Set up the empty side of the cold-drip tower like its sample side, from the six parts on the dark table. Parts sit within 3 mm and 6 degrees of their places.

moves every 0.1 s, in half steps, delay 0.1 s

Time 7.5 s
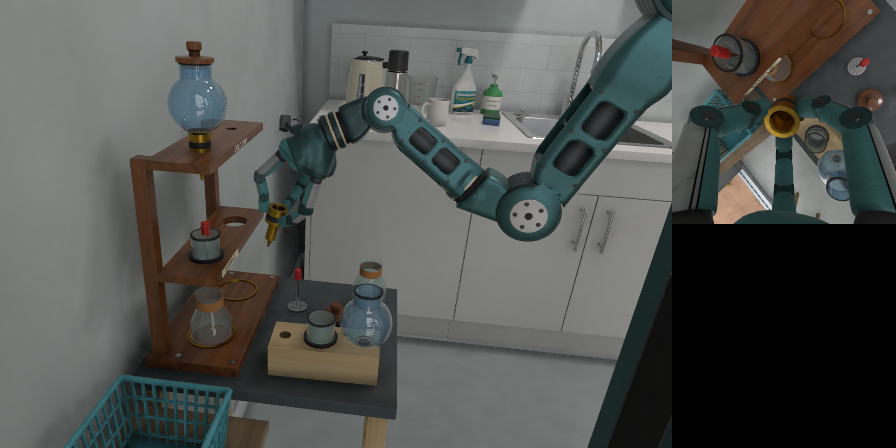C523 R479573451453588506587545517028t500477652i519511652m481511652e576565433

R496390538501500513500
R496390538503500512500
R493390537
R488392539
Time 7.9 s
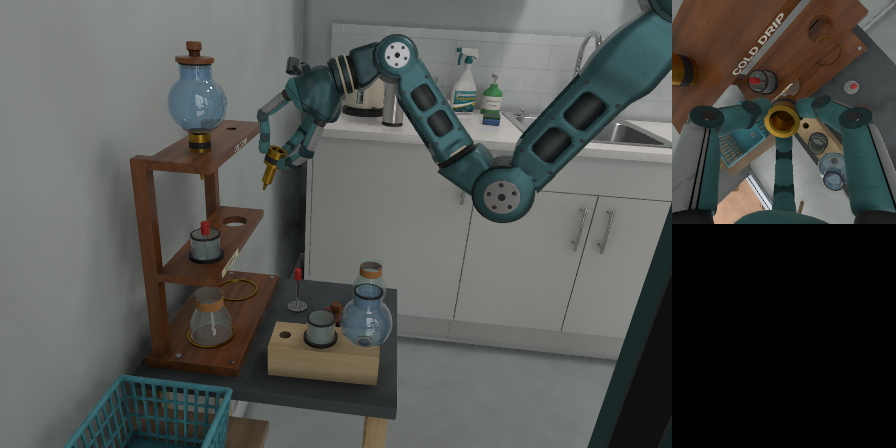C523 R478551459446584507584552517028t500477652i519511652m481511652e566559440

R476398548499500498500
R464406555497500493500
R448420564497500486500
R435436569498500479500
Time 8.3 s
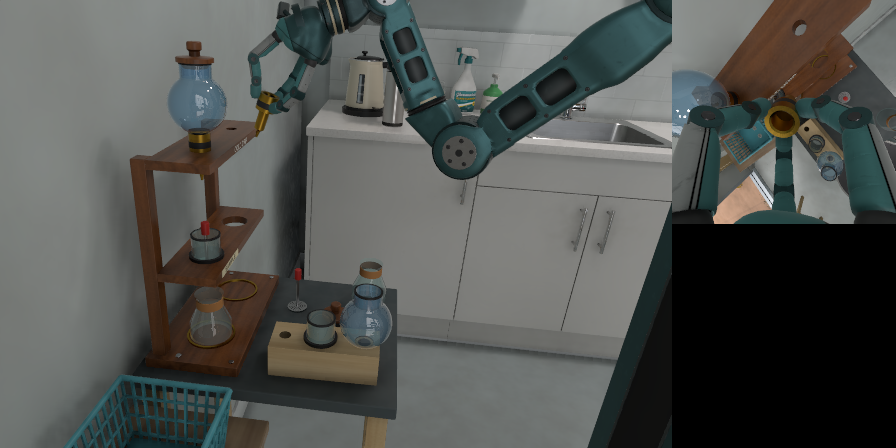C523 R471531470451587506586548517028t500477652i519511652m481511652e550542451

R428462568497500475500
R427480564497500475500
R437500553498502475500
R453516538498502475500
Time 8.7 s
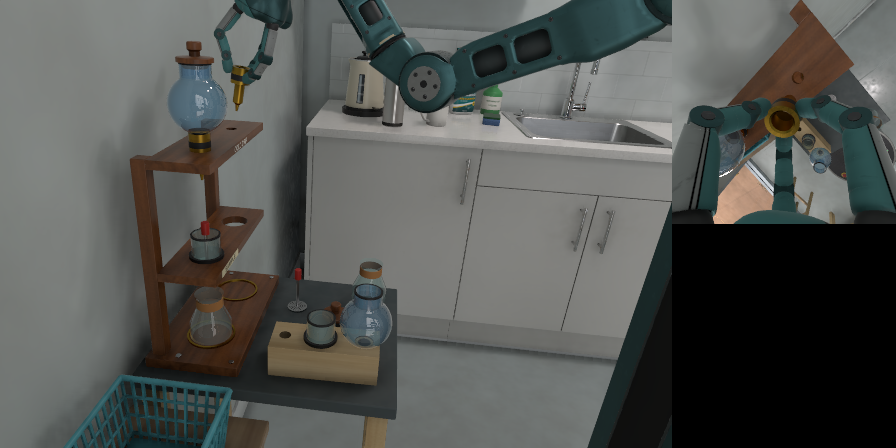C523 R457526483468595504594531516028t500477652i519511652m481511652e538518459

R471532520499500481500
R486538508500500489500
R496534501
R500516500500500500500
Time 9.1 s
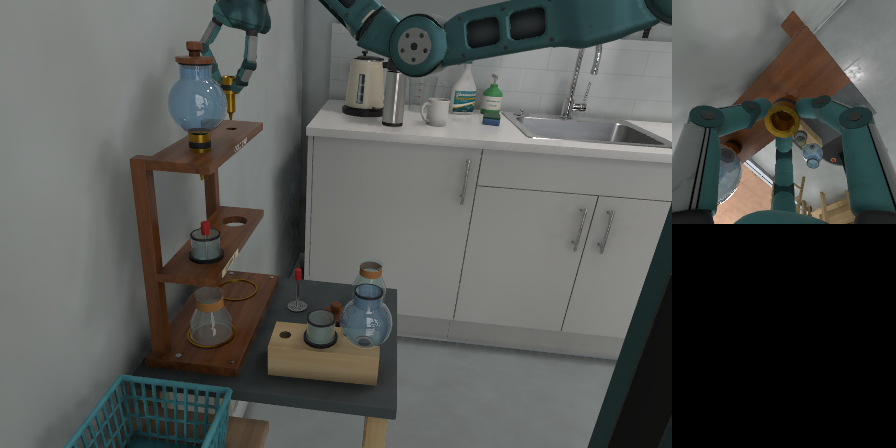C523 R454533486478597503596522515028t500477652i519511652m481511652e535511460

hold
R500500500
hold
R500506500
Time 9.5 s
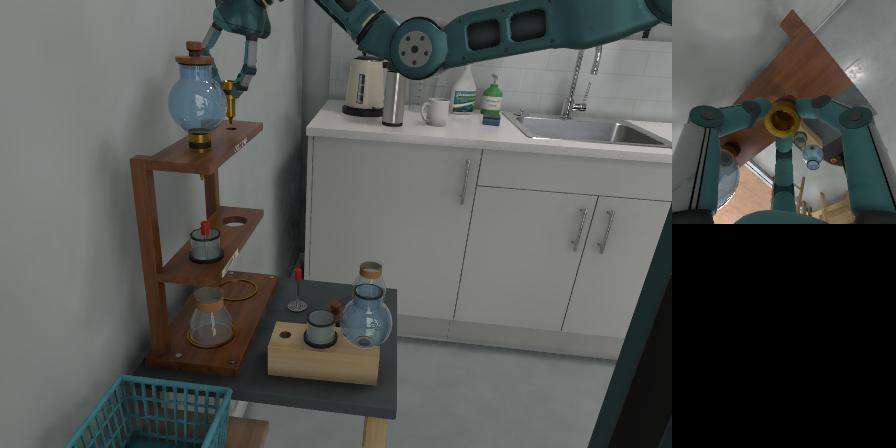C523 R454533486477597503596522515028t500477652i519511652m481511652e536512460

R500514500501500497500
R501522502
R500524500
R500526500
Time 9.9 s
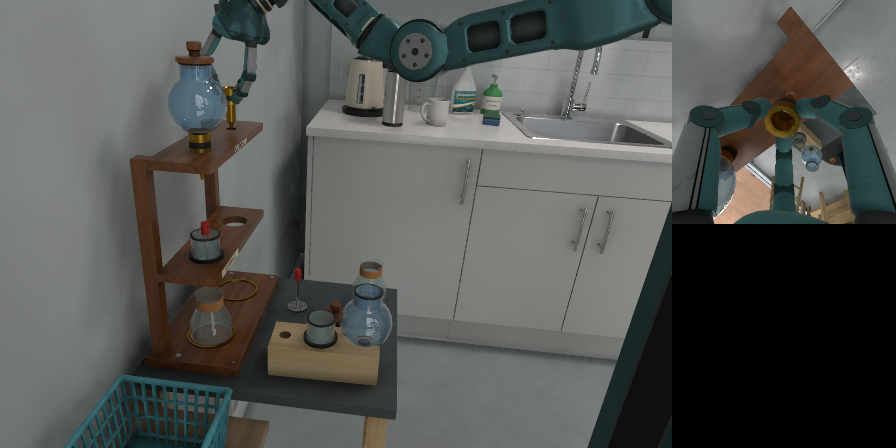C523 R454537486479598503597521515028t500477652i519511652m481511652e536513460

R500526500
R502532499
R502538499
R500534500
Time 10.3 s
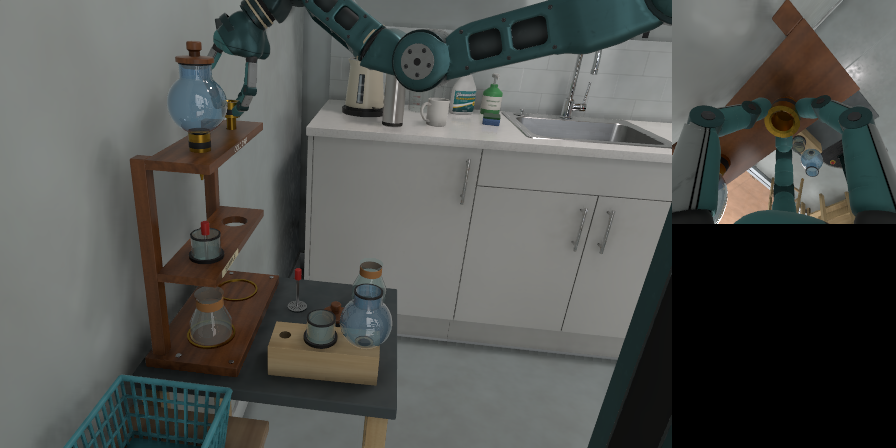C523 R454544486478598503597521515028t500477652i519511652m481511652e537517459

R500528500
R500516500
hold
hold
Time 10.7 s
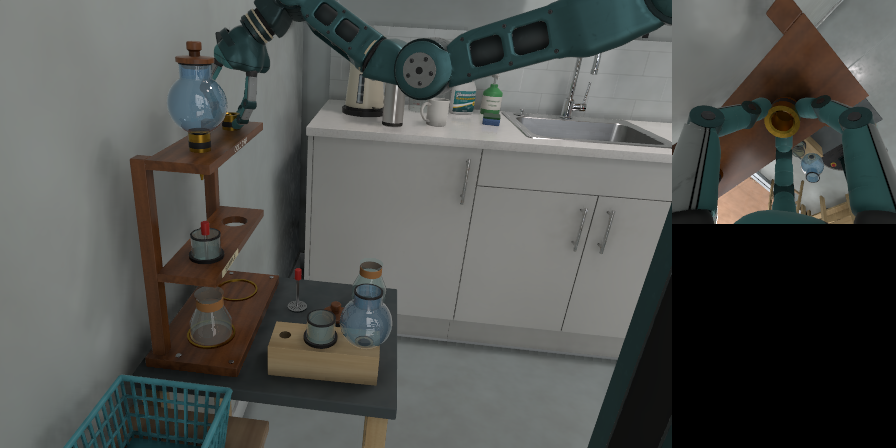C523 R454548486478598503596521515028t500477652i519511652m481511652e538519459

Rt500508497i489494495m511493495
R500502500t500502499i497498499m503498499
Rt500499500i501500500m499500500
Rt500499500i501501500m499501500
Rt500498500i501501500m499501500
Rt500498500i502501500m498501500
Rt500494500i506503500m494503500
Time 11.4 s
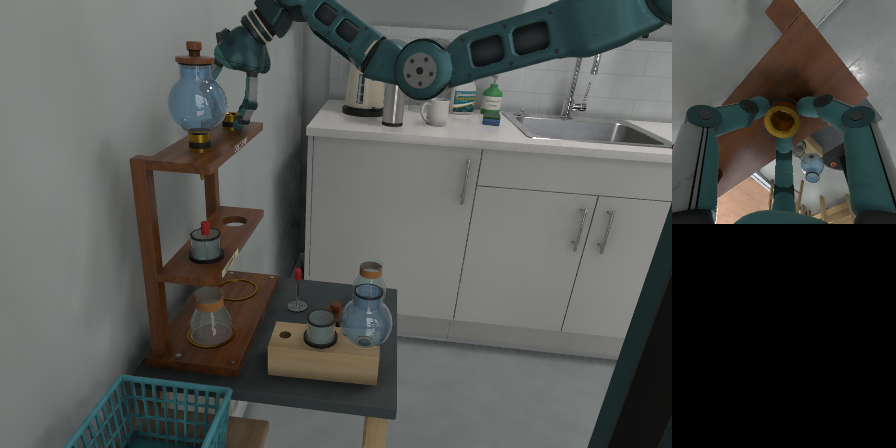C523 R454548486478598503597521515034t500474652i521512652m478512652e538519459

Rt500495500
hold
Ri502501500
R500496500
R500478500
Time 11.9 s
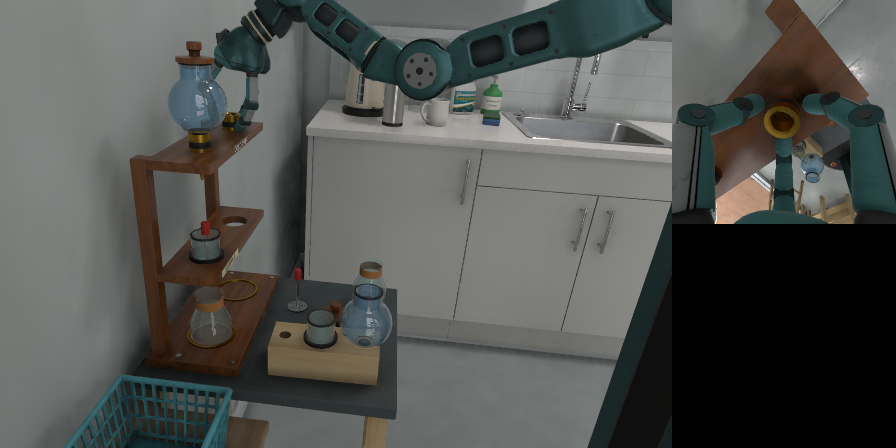C523 R454548486478598503597521515045t500469652i526515652m473515652e538519459

R502458499501500502500t500502500i498499500m503498500
R509450496502500510500t500504500i496498500m504498500
R523456493503500518500m504498500
R546472486503500525500t500504500i496498500m504498500
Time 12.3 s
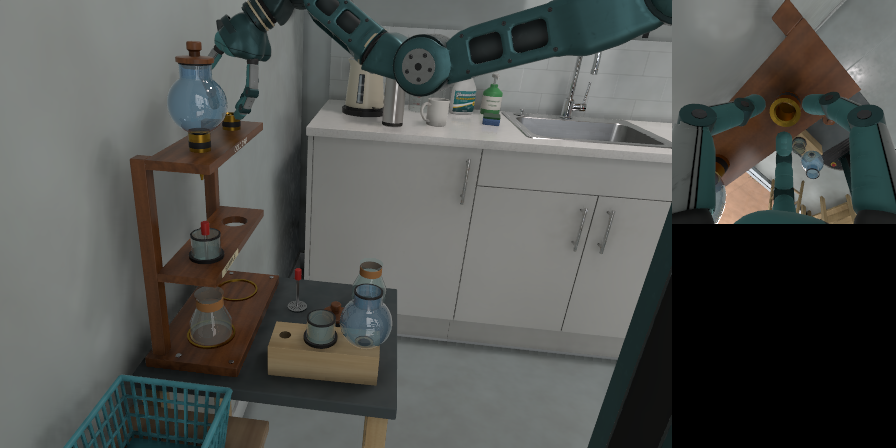C523 R455540485474596504595525516040t500472652i524514652m476514652e539522459

R565488480503498529500t500501500i498499499m503498499
R582518478502498532500i499500500m501500500
R590546477503500529500t500501500i498499499m503498499
R584574479502500521500t500507498i492495497m508495497
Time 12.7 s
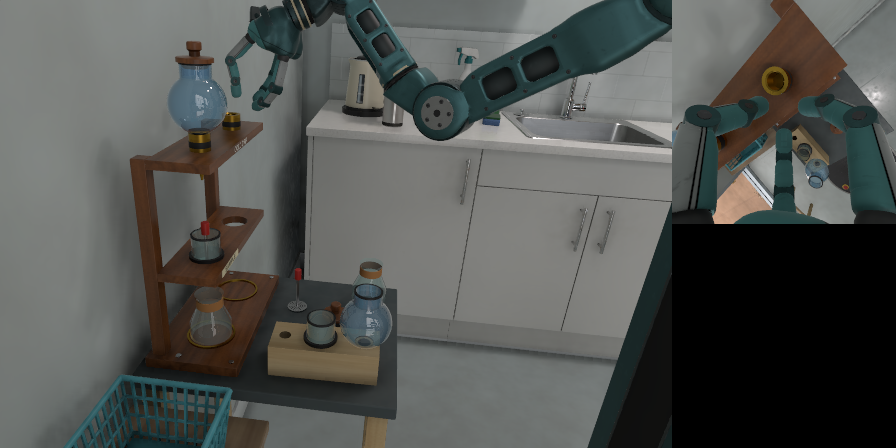C523 R468540482454589506588545517034t500474652i522513652m479512652e555544455

R572588482502500514500t500499500i501500500m499500500
R560600484499500509500t500503499i496498499m504497499
R554604485t500498501i503502502m496502502
R550604486
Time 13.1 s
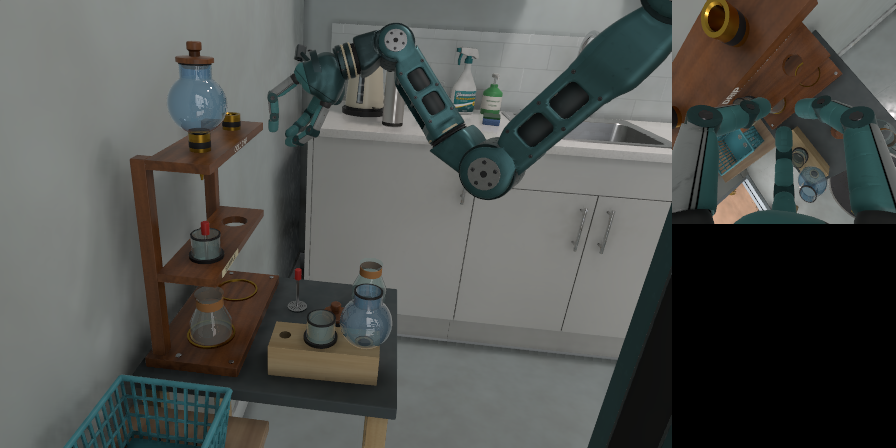C523 R483558478445583507583553517027t500477651i518511651m483510651e574561446

R550602486t500499501
R550602486
R550604486
R550604486
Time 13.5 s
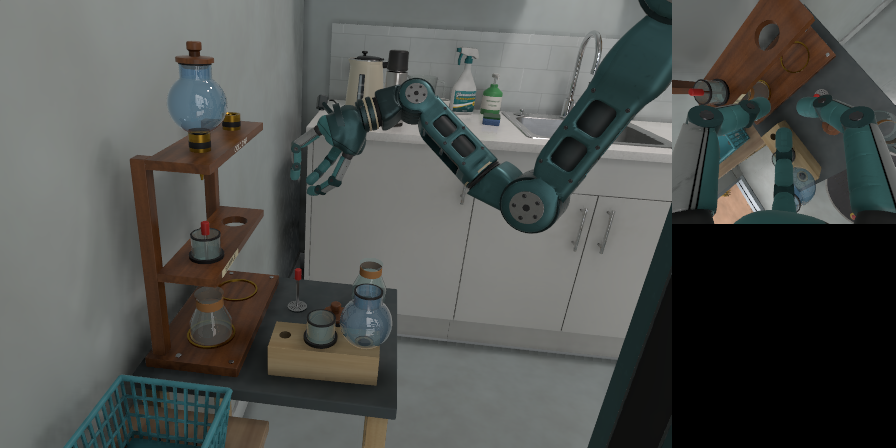C523 R493579475445583507583553517031t500476652i520512652m480512652e589568437

R550602484499500498500
R550602484
R550602484499500498500
R548600485499500498500
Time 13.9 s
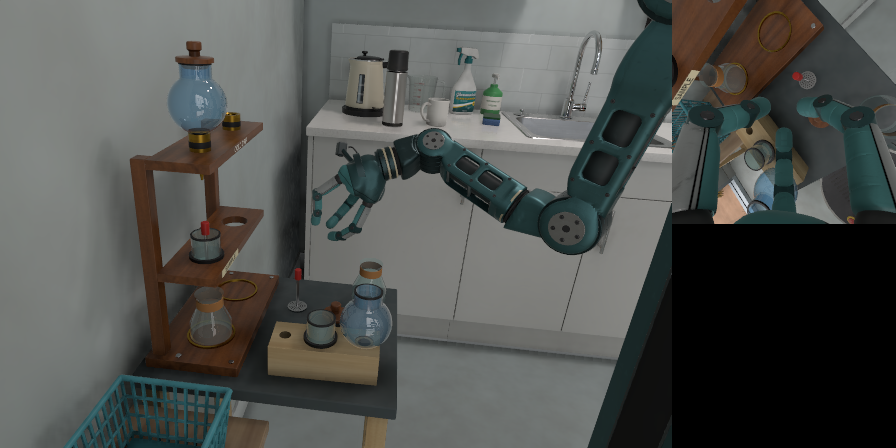C523 R504601472446584506583552517031t500476652i520512652m479512652e601571429

R546594486499500498500
R539576489499500498500
R527554493
R514528497
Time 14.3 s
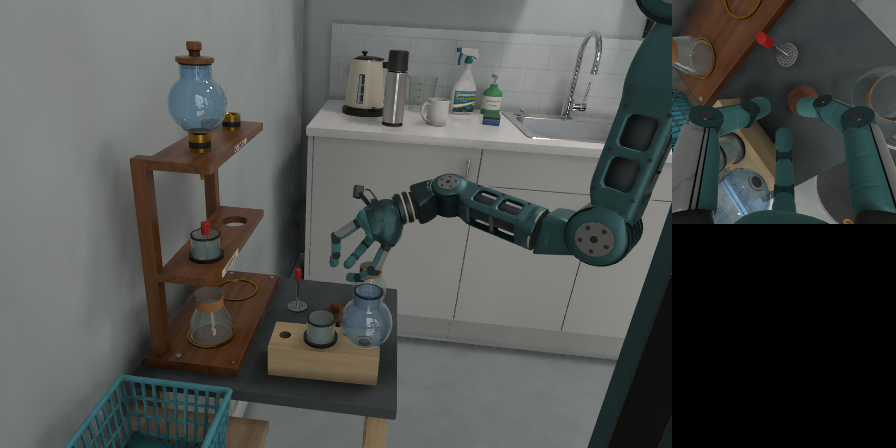C523 R512618470447584506584552517031t500476652i520512652m479512652e606572424

R506512498
hold
hold
R494504500499500492500
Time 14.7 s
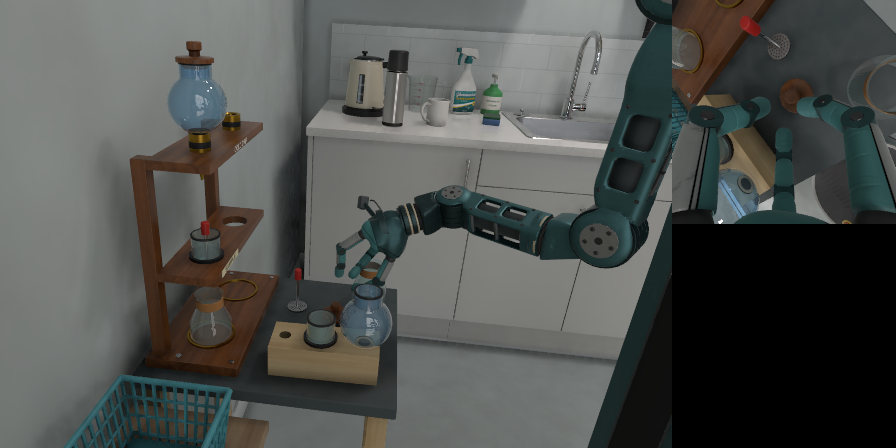C523 R514621469447585506584552517031t500476652i520512652m479512652e606572424

R487512501498500484500
R481518501497500477500
R479524502497500471500
R479526502496500469500
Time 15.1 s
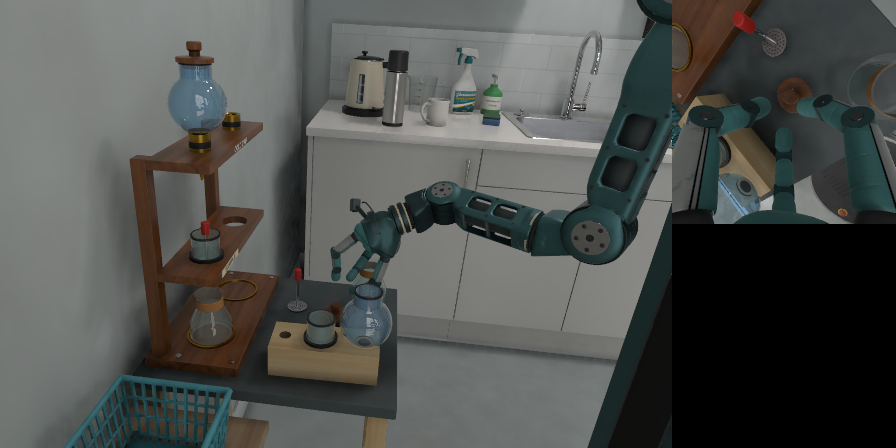C523 R511624469458590505590541516031t500476652i520512652m479512652e601571428

R479526502497500471500
R482526503497500475500
R486524502496500480500
R494530500497500488500
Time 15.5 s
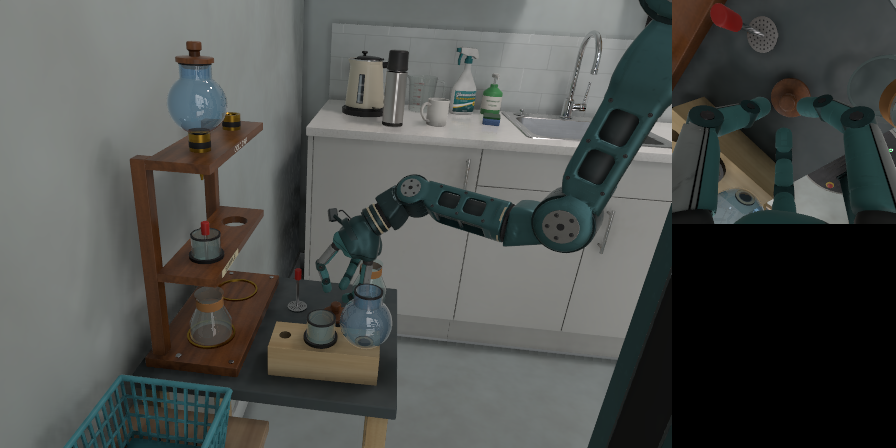C523 R508630470476597502596523515031t500476652i520512652m479512652e591569434

R498538501500500496500
R500536500
R500526500
R500514500
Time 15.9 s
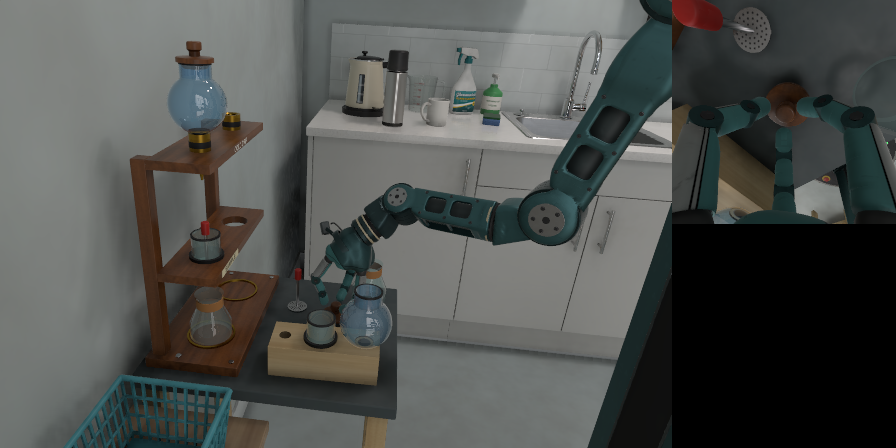C523 R507637470480598502597520515031t500476652i520512652m479512652e589568435

hold
R500500500
Rt500502500i498499500m502499500
Rt500505500i496498500m504498500
Rm504497500
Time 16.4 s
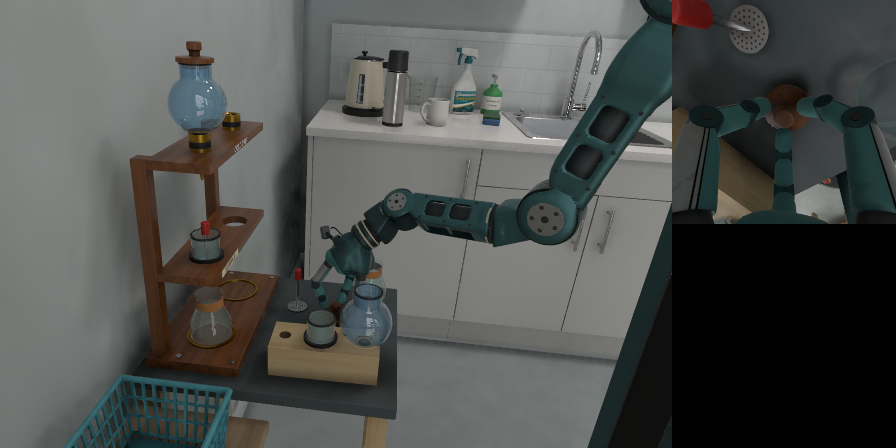C523 R507638470480598502597520515030t500477652i520511652m480511652e589568435

Rt500505500i496498500m504497500
Rt500505500i496498500m504497500
Rt500505500i496498500m505497500
Rt500499500i499500500m505497500
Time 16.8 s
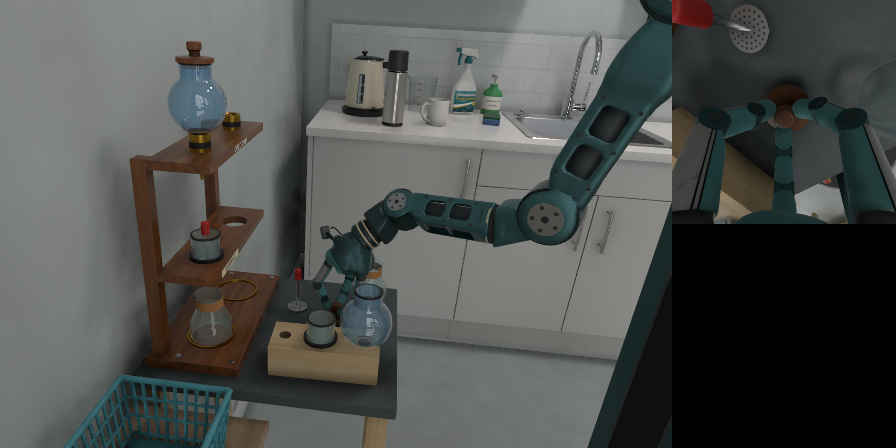C523 R507638470480598502597520515019t500483653i516509653m485509653e589568435

Rt500505497i493496496m507496496
Rt500511495i487492493m513493492
Rt500512495i486492493
Ri487492493
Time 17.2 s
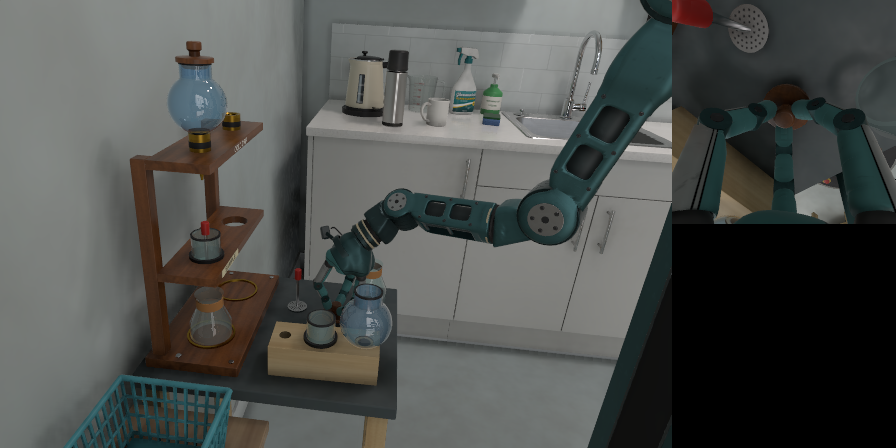C523 R507638470480598502597520515016t500484652i515509652m487508652e589568435

Rt500510495
R500496500
R500482500
R500466500
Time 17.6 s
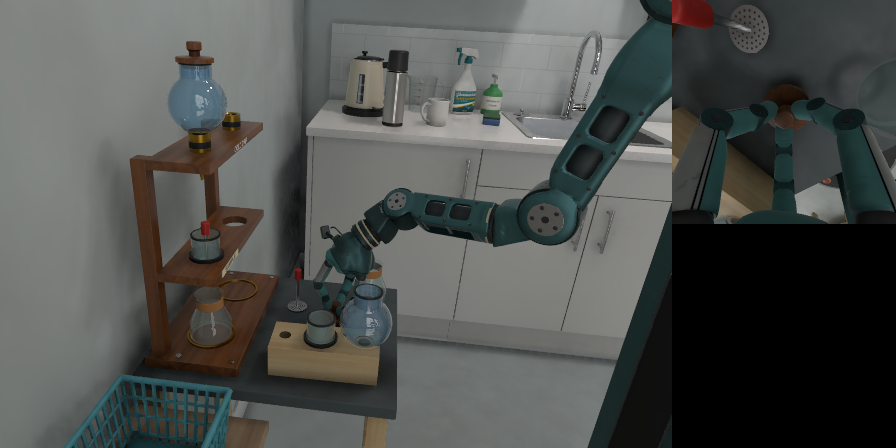C523 R507637470480598502597520515016t500484652i515508652m487508652e589569435

R500458500
R500462500
R500476500
hold
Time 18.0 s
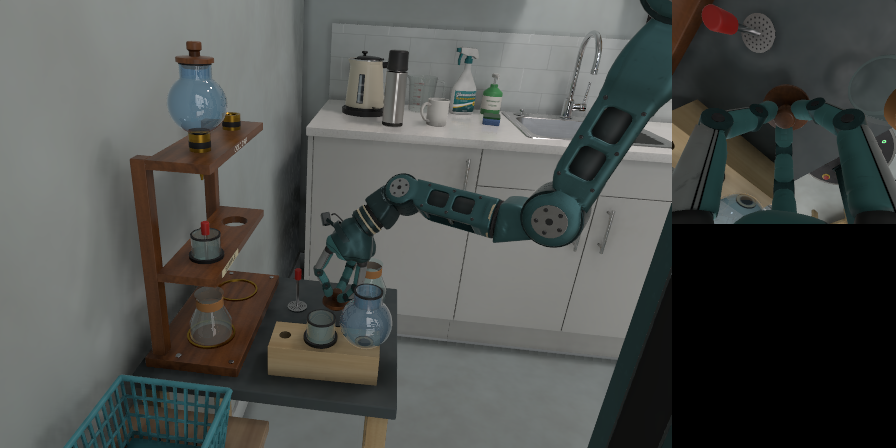C523 R507629470479598502597520515016t500484652i515508652m487508652e590569434

hold
hold
R504480488500496500500
R507458474501490497500
R511434459501486497500
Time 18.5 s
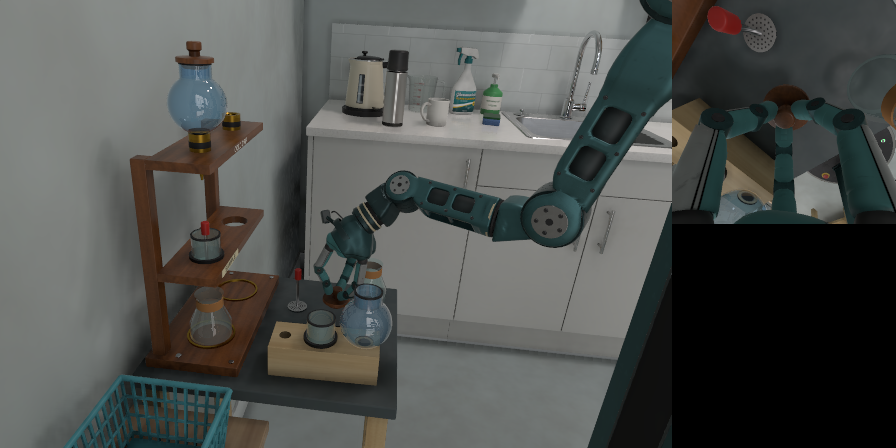C523 R508627468480598502597520517016t500484652i515508652m487508652e592569433

R513418452501482497500
R517408446500480496500i486491492m513493492
R515406442500480496500t500512495i485490491m515492491
R517408439498478494500t500513494i483489490m516491490
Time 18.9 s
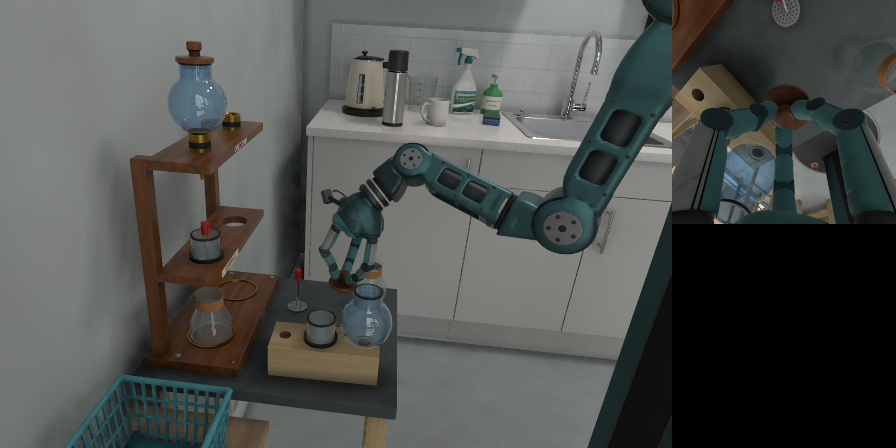C523 R511609458482598501594517529016t500484652i515508652m487507652e594570430

R519412434498476494500t500514493i482488489m517490489
R520416432500472494500i482488489
R522426426500470494500i482488489
R521448429500468494500i482488489
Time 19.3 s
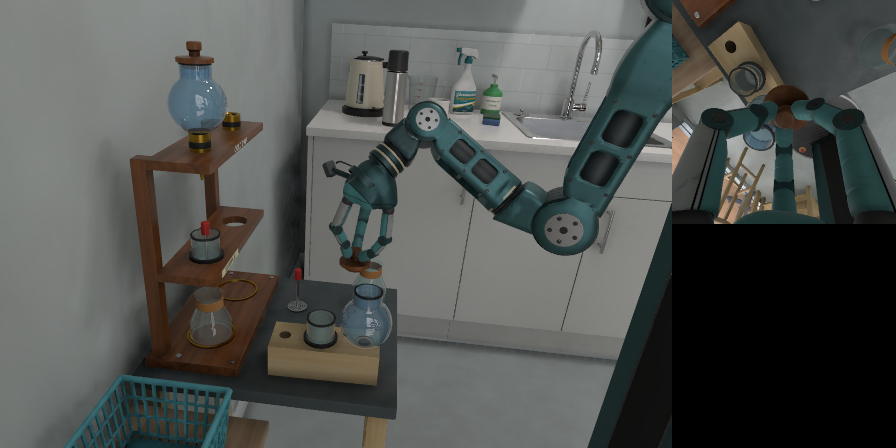C523 R515592445485599498588514546015t500484652i514508652m487507652e591570430

R520474436500470494500i482488489
R515508453500478496500i482488489
R511532468499486498500t500511495i485490491m514492492
R504544483t500509496i488491493m511494494
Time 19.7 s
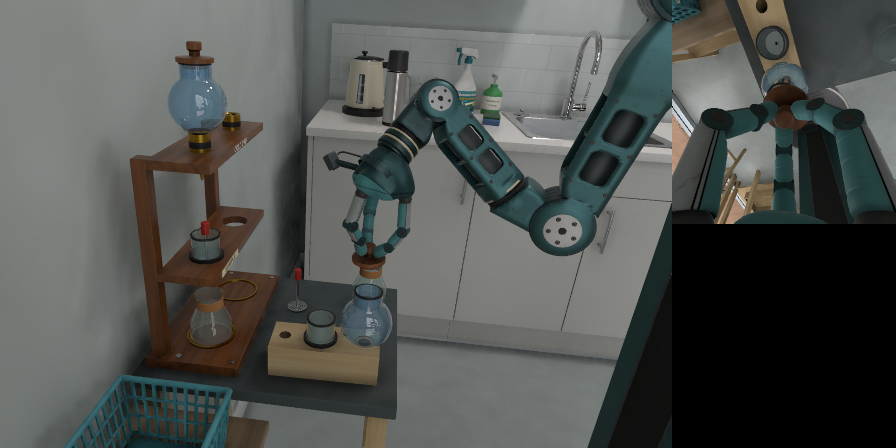C523 R519589433489599497579511561015t500484652i514508652m487507652e592570428

R500540496i488491493
R500524500i488491493
R500508500i488491493
Ri488491493
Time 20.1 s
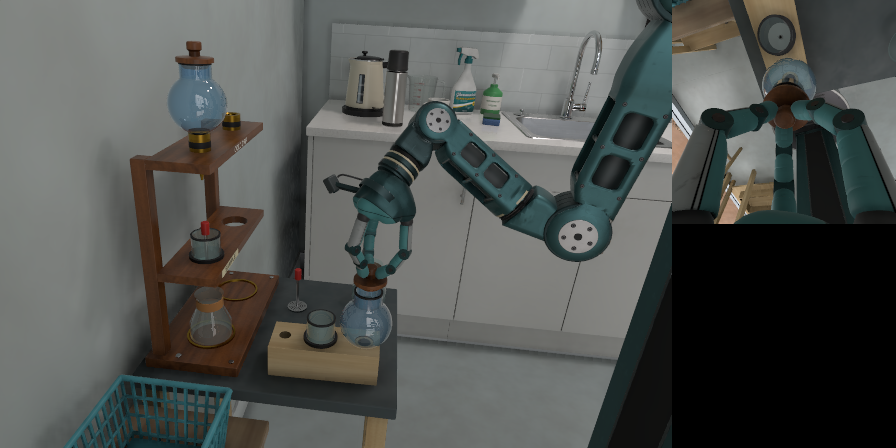C523 R519595431489599496578511562016t500484652i515508652m487508652e595570427

Ri488491493
Ri488491493
R500500500499500503500i488491493
R503502501498500505500i488491493
R503502501498500505500i488491493
R503502501498500505500i488491493
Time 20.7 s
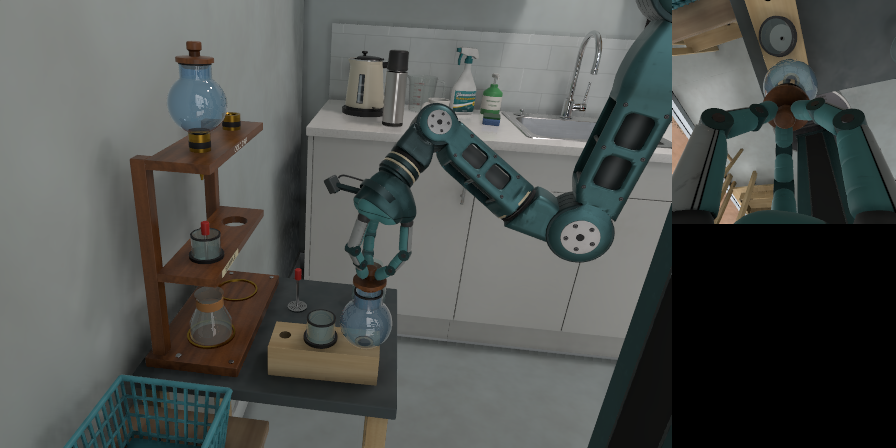C523 R520596431487599495577513562016t500484652i515508652m487508652e597571426

R503502501499500507500i488491493
R503502501499500507500i488490493
R502506499i488490493
R500512500499500503500i488490493
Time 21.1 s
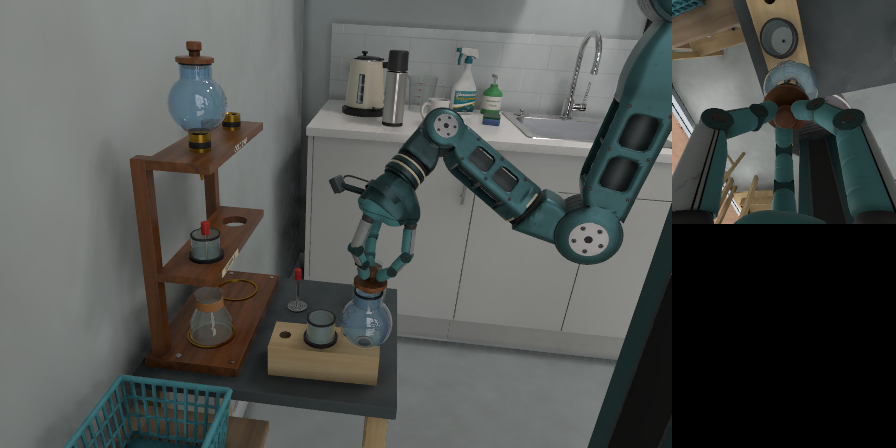C523 R520596432483598494577518562016t500484652i515508652m487508652e599571426

R500516500i488490493
R500516500i488490493
Ri488490493
Ri488490493
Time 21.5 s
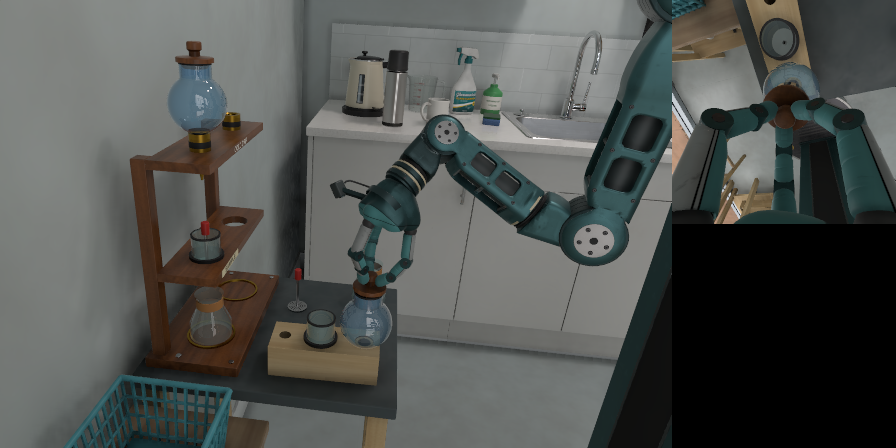C523 R520599432482598493576518562015t500484652i515508652m487508652e601571425

Rt501510495i487490492m512493493
R500502500i488490493m511494494
Ri488490493
Ri488490493
R500504500t501516491i480486486m519489487
R500510500t501525485i470480476m529484478
R500516500t501527483i468479473m532482475
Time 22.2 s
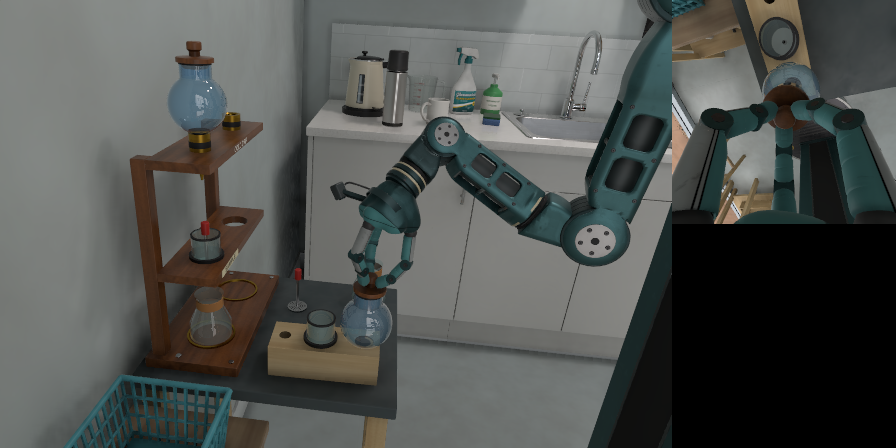C523 R520599432482598493576518562014t500485652i514508652m487507651e601571425

R502520499t501526483i468479473
R502524499i468479474m531483476
R502526499t501526484i469479474
R502528499m531482475
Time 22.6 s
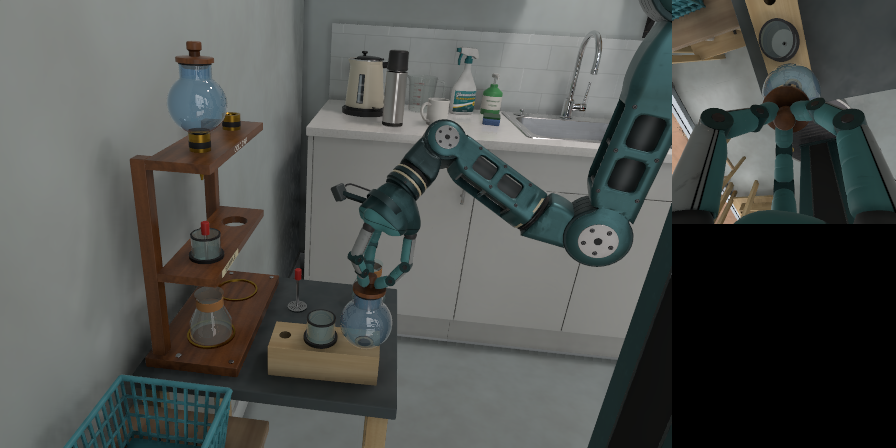C523 R520600432481598493576519562013t500485651i514508651m488507650e601571425

R503528501
R503530501
R503530501
R503530501
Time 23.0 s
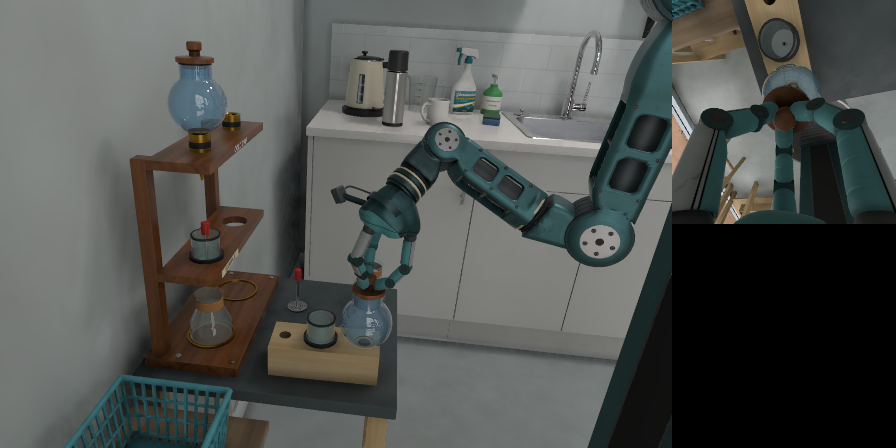C523 R520601431480598493576520562012t500485651i514508650m489506649e602571425

R503532501
hold
R502532499
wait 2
R498508501499500498500
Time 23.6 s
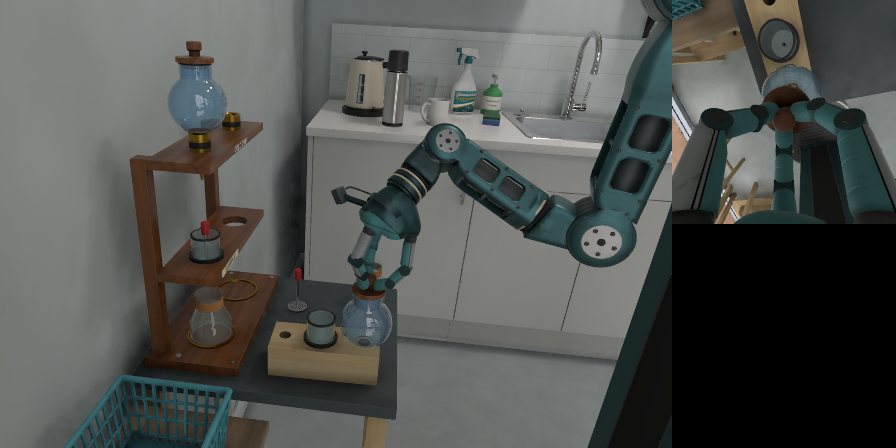C523 R520601431480598494576520562012t500485651i513508650m489506649e602571425

R501510502499500496500
R498508501
R503504501t500520488i475485483m523486484
R502502499499500498500t500507497i491495496m509495496
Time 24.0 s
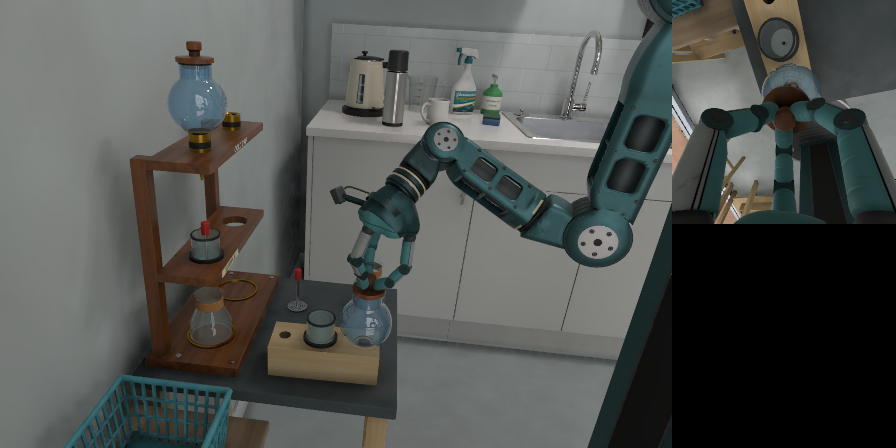C523 R520601432481598494576519562013t500485651i514508650m489506649e602571425

Rt500499500i500500501m501500500
Rt500499500i501500500m499500500
Rt500499499i501500499
Rt500499499i502501499m499501499
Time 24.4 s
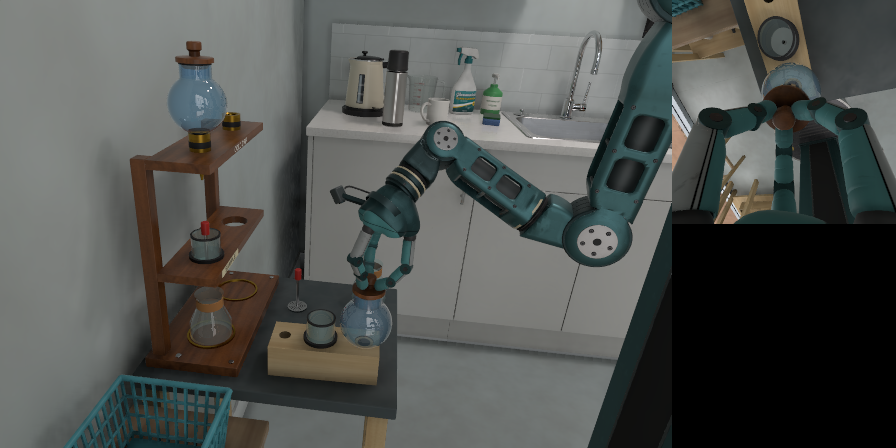C523 R520601432482598493576518562017t500482652i516509650m488507650e601571425

Rt500497500i503502500m497502500
Rt500497500i503502500m496502500
hold
Ri503502501m497502501
R500498500
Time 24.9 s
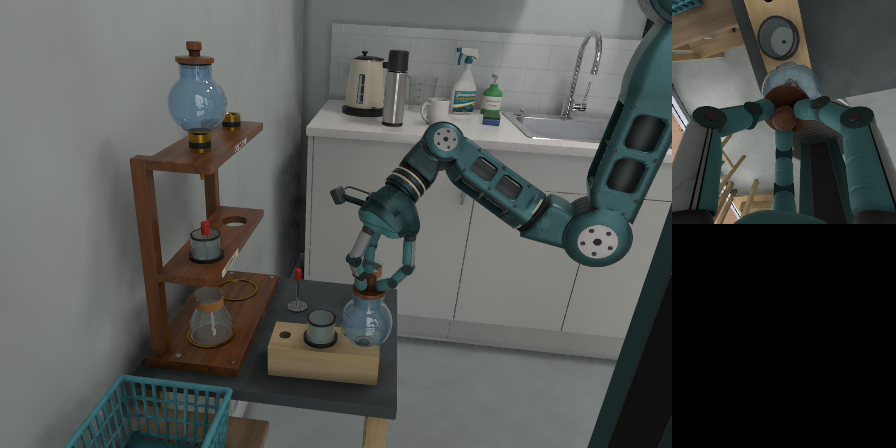C523 R520601431482598493576518562023t500479651i518510650m485509649e602571425

R500484500
R498468501t500496500i505503501m494503501
R498456501501498504500t500489501i509505501m490506502
R501458502500496506500t500484501i513508501m485508502
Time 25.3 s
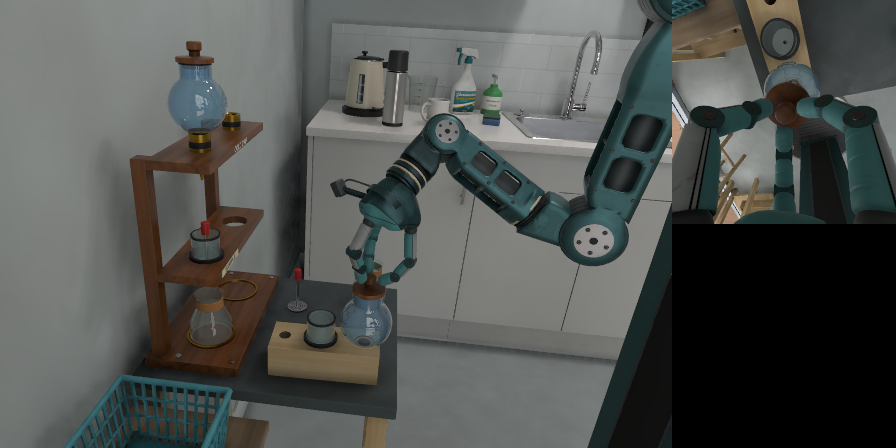C523 R520595432481598493576519562034t500475652i523513651m479512650e600571425

R503468501501494513500t500482501i516509501m483510502
R504480500500492517500t500482500i517510501m483510501
R506490498502490521500t500482500i517510501m483510501
R506494500505490522500t500484500i514508500m485509500
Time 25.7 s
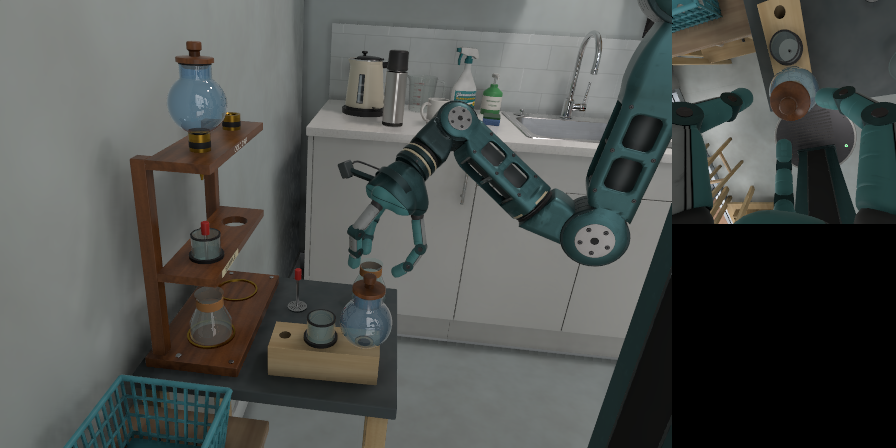C523 R520590432470595493570527566080t500452653i543525653m459523653e603571425

R508496499507488523500t500490500i508505500
R511498500507488523500
R513502501509486522500
R518506501511486522500
